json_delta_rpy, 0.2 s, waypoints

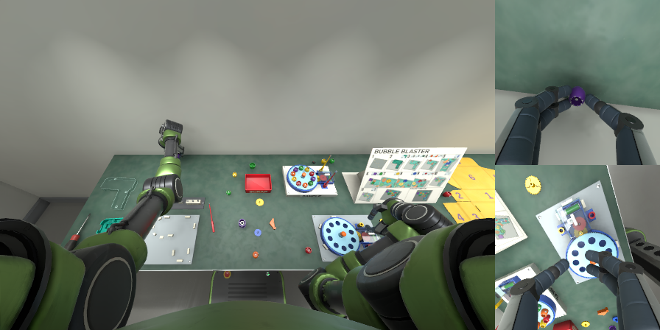R 296 -481 915, 0 0 -100, -94 34 0, 24, tips 0 -21 145, 12 20 146, -12 20 146. L 725 414 806, 15 -4 -99, -2 100 -4, 18, tips 0 19 145, 12 -17 146, -12 -16 146. Base. Head 0 54. Camera 107 0 1565, 58 0 -81, 0 -100 0

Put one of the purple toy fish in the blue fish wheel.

{"right": {"position": {"x": -0.2, "y": -0.2, "z": -0.1}, "thumb": {"thumb_x": 0.0, "thumb_y": -0.9, "thumb_z": -0.1}, "index": {"index_x": 0.0, "index_y": 0.4, "index_z": 0.0}, "middle": {"middle_x": 0.0, "middle_y": -0.1, "middle_z": 0.0}}, "left": {"position": {"x": -22.0, "y": -42.6, "z": 27.1}, "rotation": {"roll": 0.0, "pitch": 0.1, "yaw": 7.5}, "grip": 0.03, "thumb": {"thumb_x": 0.0, "thumb_y": -5.0, "thumb_z": -1.0}, "index": {"index_x": 0.0, "index_y": 3.8, "index_z": -1.0}, "middle": {"middle_x": 0.0, "middle_y": 3.6, "middle_z": -1.0}}, "base": {"forward": -0.1, "left": 0.0, "turn_left": 0.0}}
